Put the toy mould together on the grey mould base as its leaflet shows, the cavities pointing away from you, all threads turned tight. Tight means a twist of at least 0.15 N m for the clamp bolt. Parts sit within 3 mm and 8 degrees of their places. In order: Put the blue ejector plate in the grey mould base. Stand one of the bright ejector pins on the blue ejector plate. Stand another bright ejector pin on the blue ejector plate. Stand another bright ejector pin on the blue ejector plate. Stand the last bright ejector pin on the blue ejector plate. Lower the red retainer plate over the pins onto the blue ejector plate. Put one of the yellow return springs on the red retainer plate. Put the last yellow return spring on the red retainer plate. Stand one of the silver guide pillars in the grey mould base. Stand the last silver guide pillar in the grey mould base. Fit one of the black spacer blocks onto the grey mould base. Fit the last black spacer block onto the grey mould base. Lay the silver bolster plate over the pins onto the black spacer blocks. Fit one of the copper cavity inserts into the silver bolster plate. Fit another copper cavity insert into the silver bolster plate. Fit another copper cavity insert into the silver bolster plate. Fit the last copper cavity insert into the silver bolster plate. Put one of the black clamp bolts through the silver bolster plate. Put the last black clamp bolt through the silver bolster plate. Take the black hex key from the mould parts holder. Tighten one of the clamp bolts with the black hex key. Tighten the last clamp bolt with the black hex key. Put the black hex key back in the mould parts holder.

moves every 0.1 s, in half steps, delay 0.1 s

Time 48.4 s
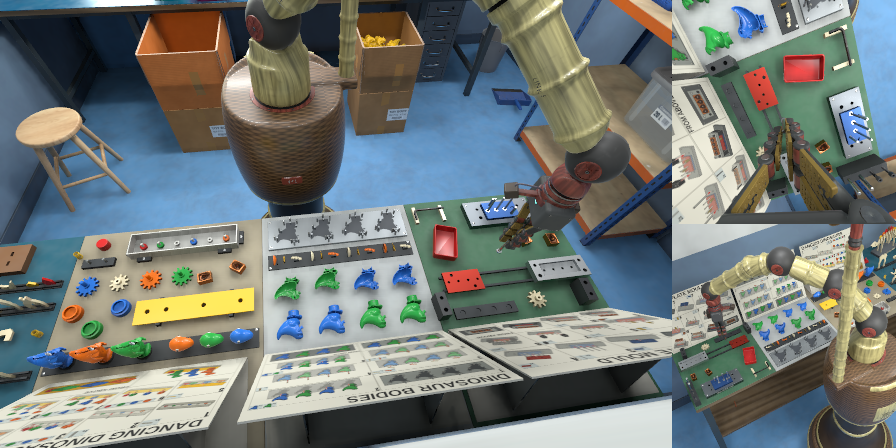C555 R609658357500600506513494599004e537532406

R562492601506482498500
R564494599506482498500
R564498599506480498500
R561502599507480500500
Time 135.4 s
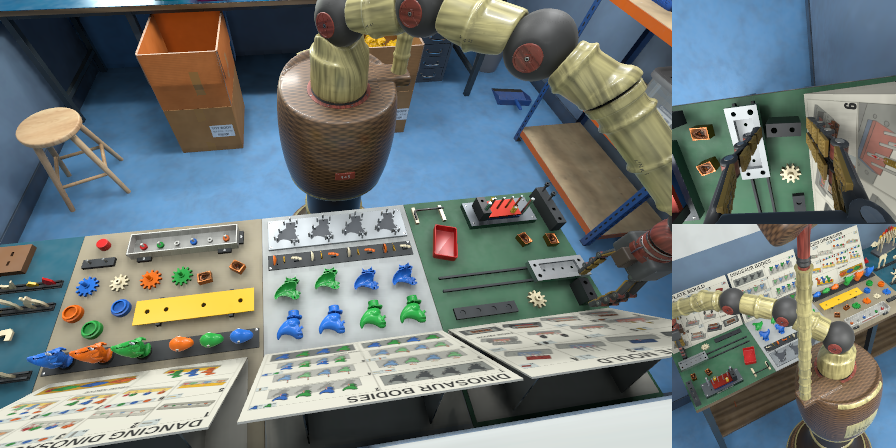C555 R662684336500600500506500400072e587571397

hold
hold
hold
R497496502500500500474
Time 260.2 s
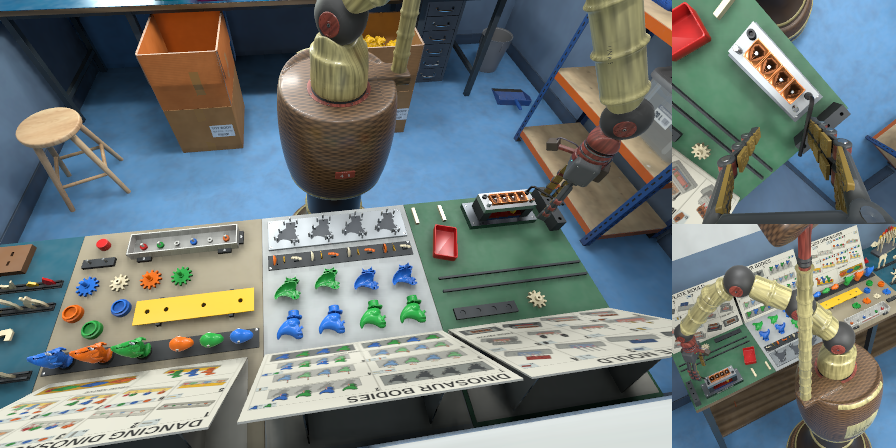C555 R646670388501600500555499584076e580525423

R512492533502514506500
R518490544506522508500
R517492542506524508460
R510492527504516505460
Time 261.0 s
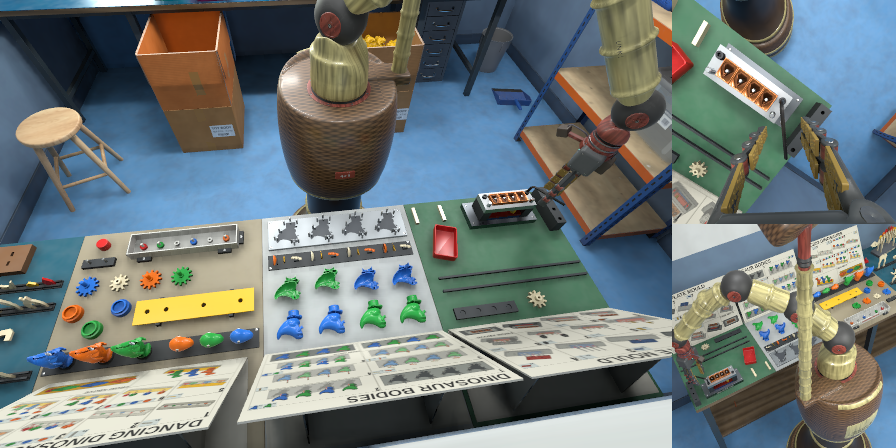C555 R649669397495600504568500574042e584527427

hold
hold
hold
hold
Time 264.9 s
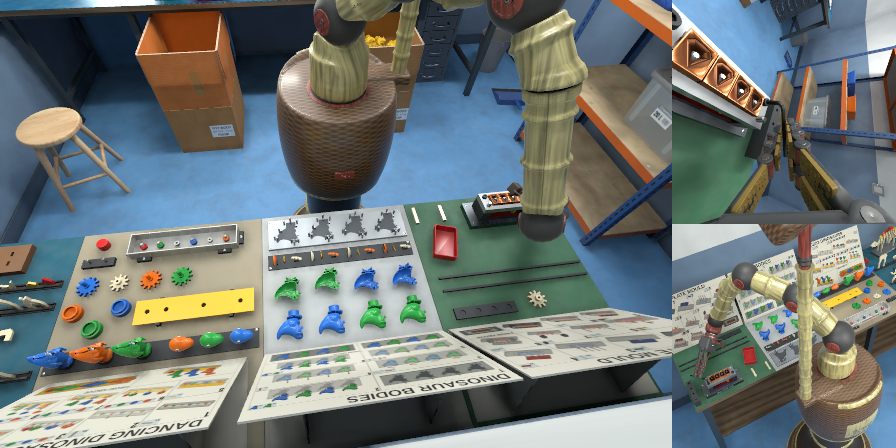C555 R647669394557550565538414533005e568546393

R468456507490490513500
R448468511480482520500
R431482511470476527500
R420492512463472530500
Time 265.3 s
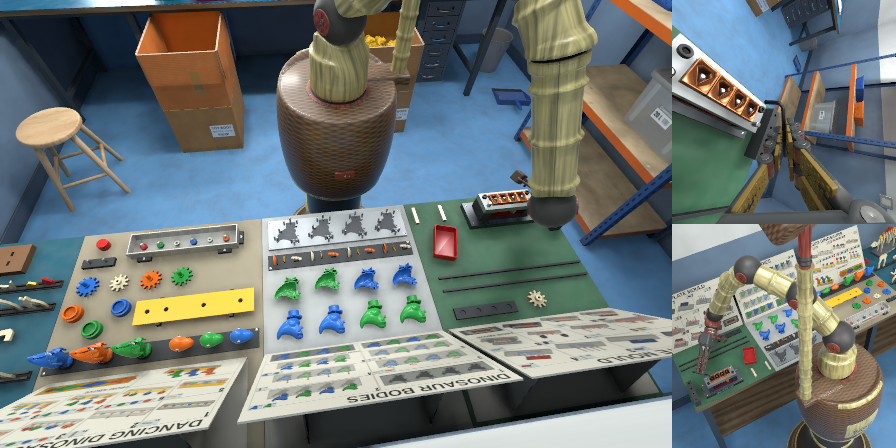C555 R640662395546562564543422545005e565533399

R414496512457468529500
R411500511454468529500
R413502510452468526500
R411504511450466523500
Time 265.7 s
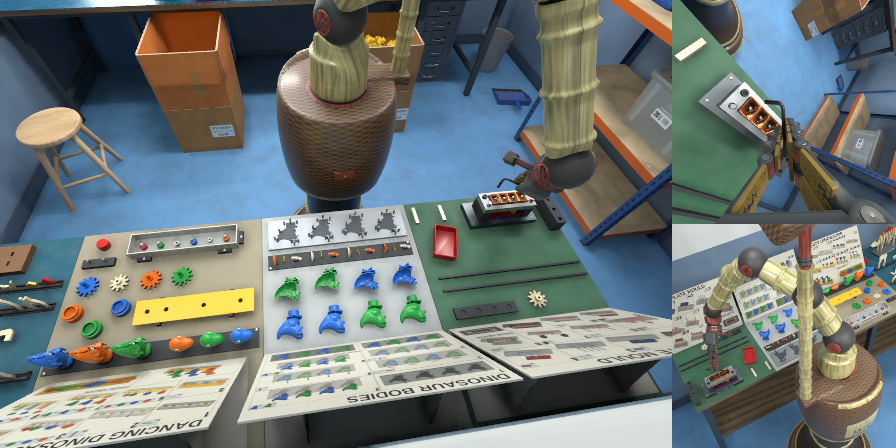C555 R623662397520585548544448573005e561519410

R411504511448466521500
R411506511447468519500
R414506509448468514500
R423506507453468510500
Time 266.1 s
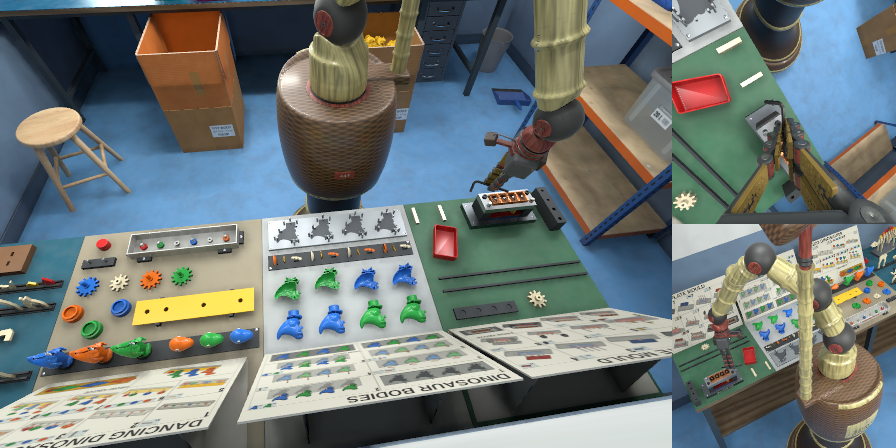C555 R605664399500599517529484594005e557508425

R430506507456472508500
R438508507459476505500
R444510509464478502500
R449510508467478499500
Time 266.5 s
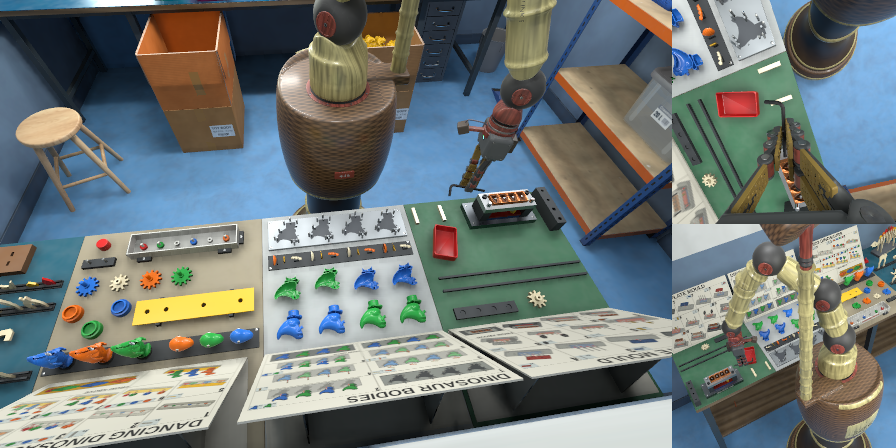C555 R590667400496599484509516598005e553504435

R449510508469478498500
R448518507469478498500
R449526508468480497500
R450532507468480497500
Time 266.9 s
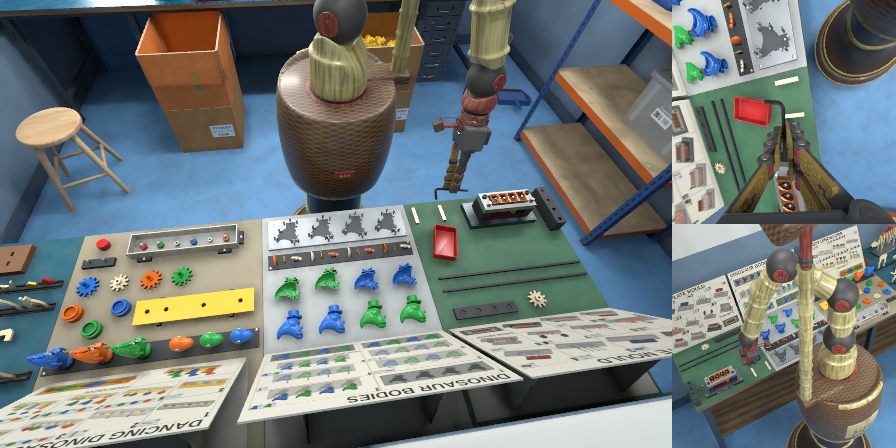C555 R581670401501594466497534594005e542511446

R460548507474482495500
R471574504482486496500
R482578503490492497500
R492560503
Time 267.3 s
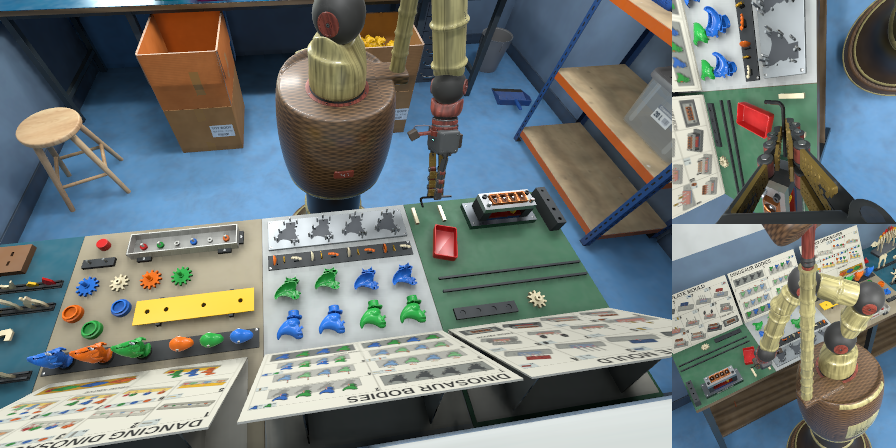C555 R574682402507587452488549586005e534527452

R498530504
R495510504499500498500
hold
hold
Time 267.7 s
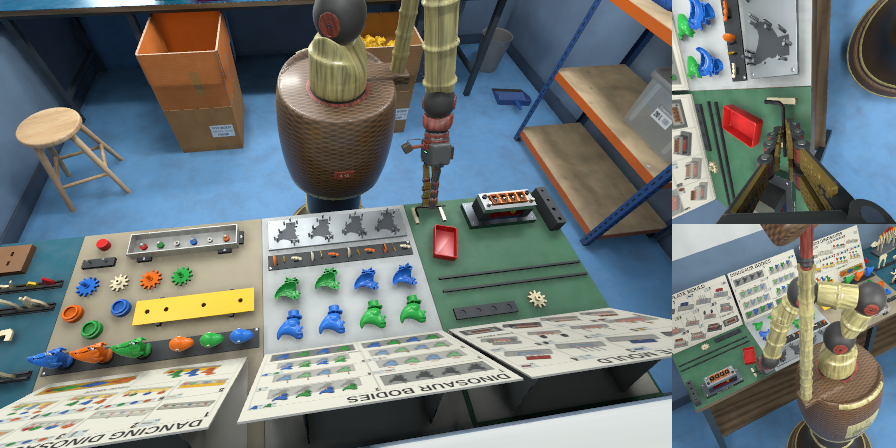C555 R574688403508586450488550586005e534531452

R498498501
hold
hold
hold
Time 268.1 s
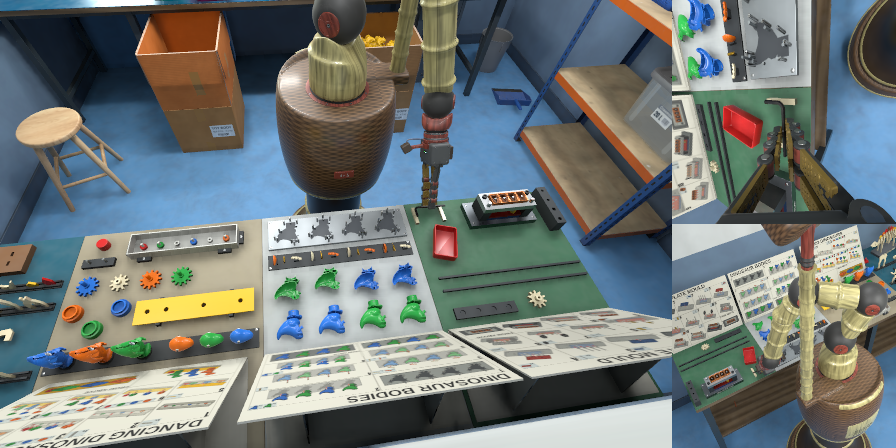C555 R574689402508586451488550586005e534532452

hold
R498506501501498502500
R499514498503498500500e516512488
R499516498503498500500e519510486
R500510500e514508489
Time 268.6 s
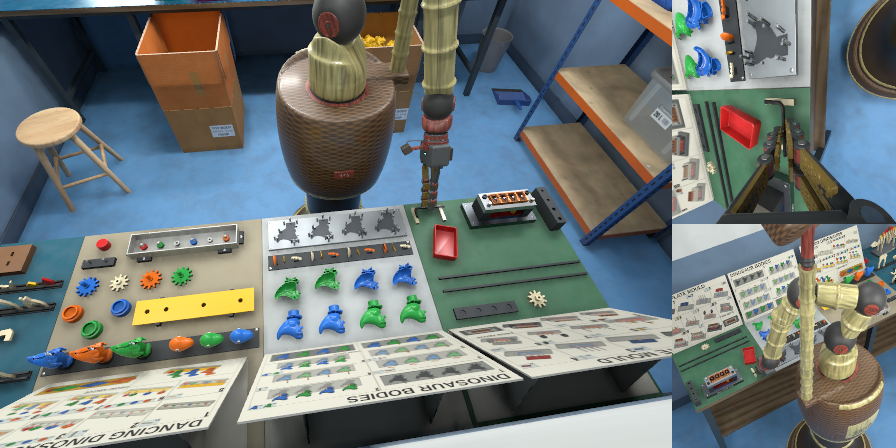C555 R574691402508587452487549586005e536533450

R498504501e511504494
Re506504495
hold
hold
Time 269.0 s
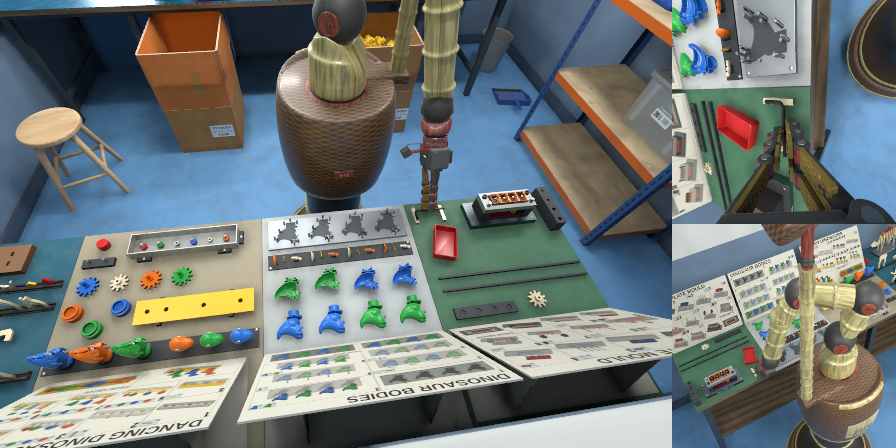C555 R575692402509587452487549586005e537533450

R497502502501500502510
R497502502501500502507
hold
hold
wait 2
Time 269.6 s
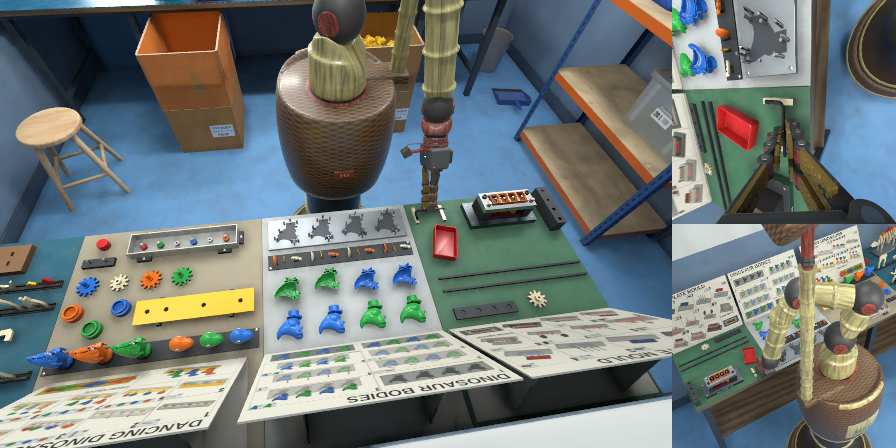C555 R574692402508587452487549586009e537533450

hold
hold
R495490506
R494472515502500499500
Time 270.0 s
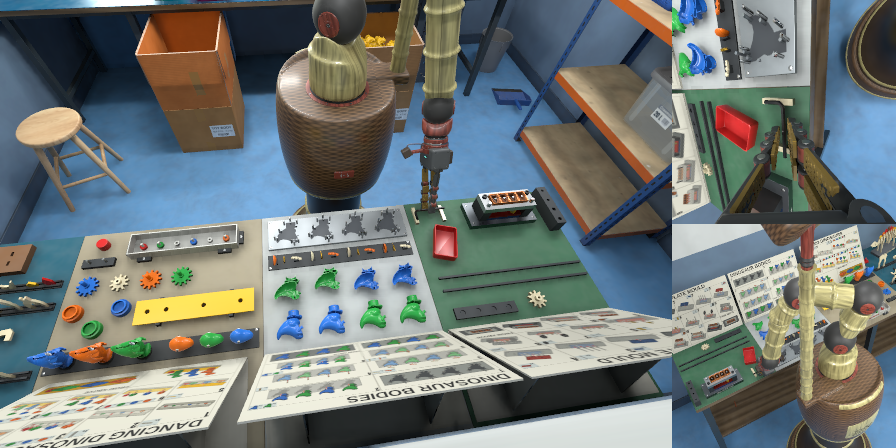C555 R575692402508587452487548586013e537533450

R495456516504500499500
R498446514508500501500
R497444510512500503500
R499444506515500504500
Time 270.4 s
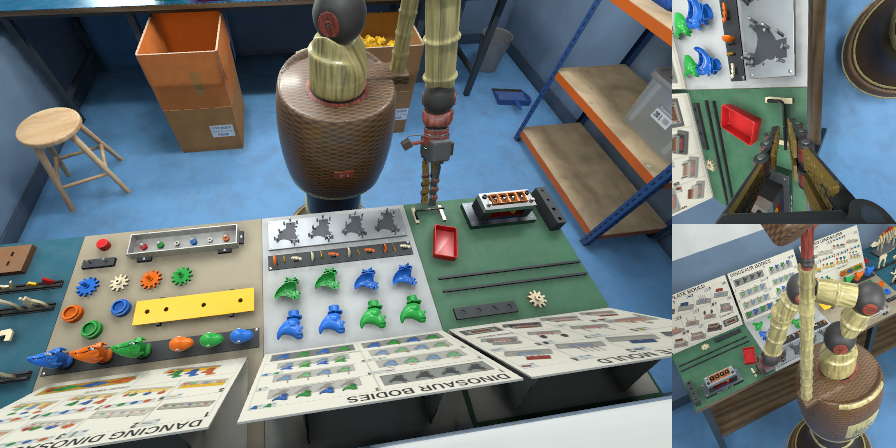C555 R574684405508589456486545588013e535522450

R498440501517500502527
R498434501520500503500
R497432502522502503500
R500442503518502504500
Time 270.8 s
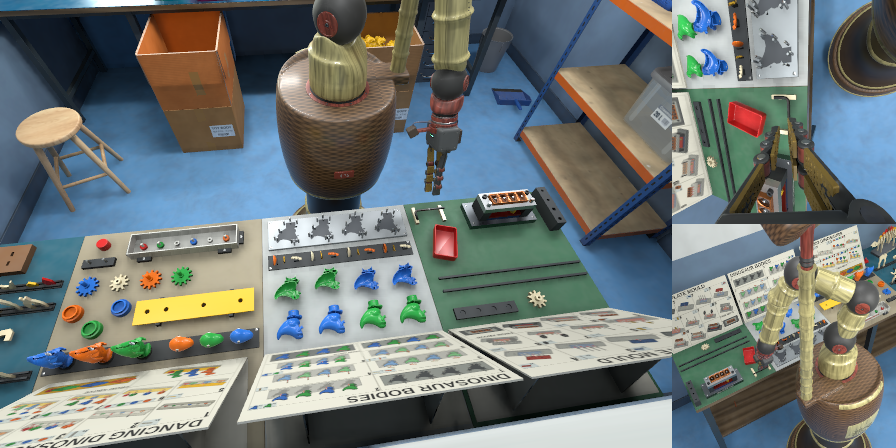C555 R574671405507594468485533593013e537506445

R498460501512500503500
R498478501507500502500
hold
hold
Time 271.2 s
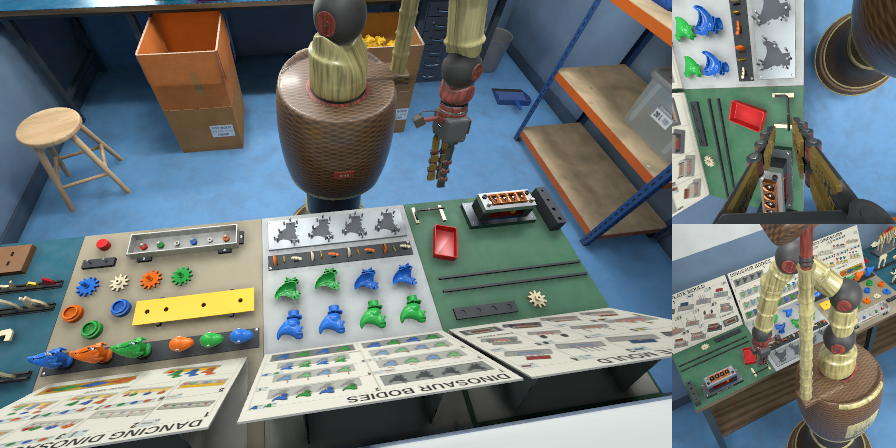C555 R574664405505597475485525596035e540499442

hold
hold
hold
hold
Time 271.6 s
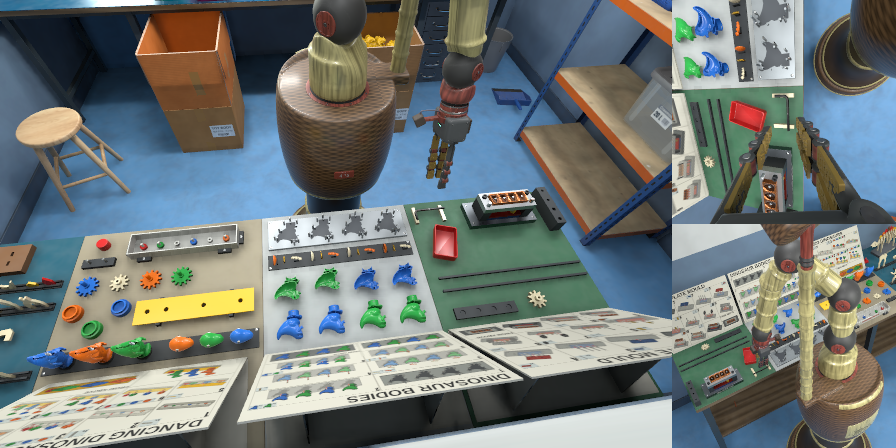C555 R574664405505597475485525596040e540499442

R497498502
hold
hold
hold
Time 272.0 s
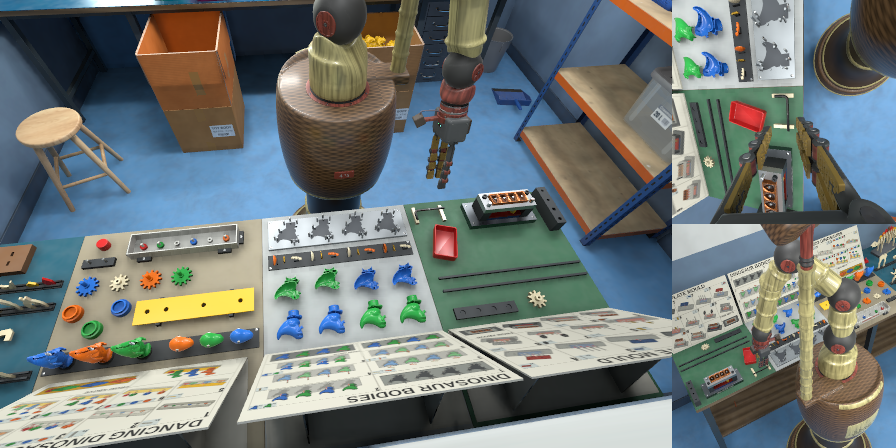C555 R574665406505597475485525596040e540499442

hold
hold
hold
hold
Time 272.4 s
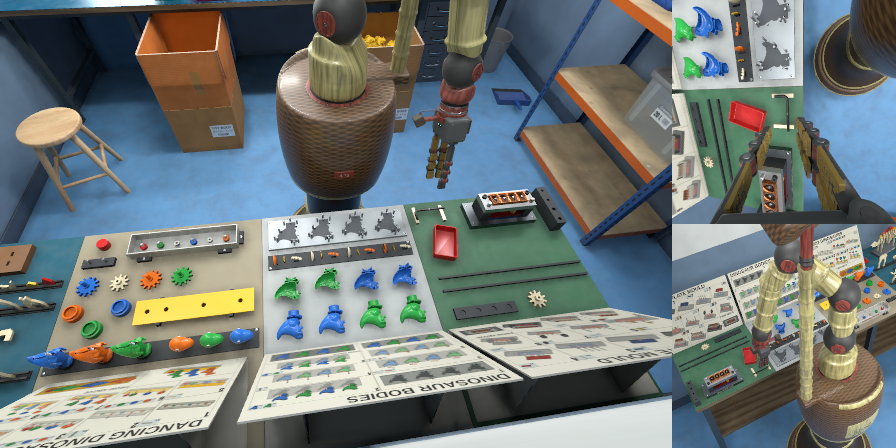C555 R574664406505597475485525596040e540499442

done
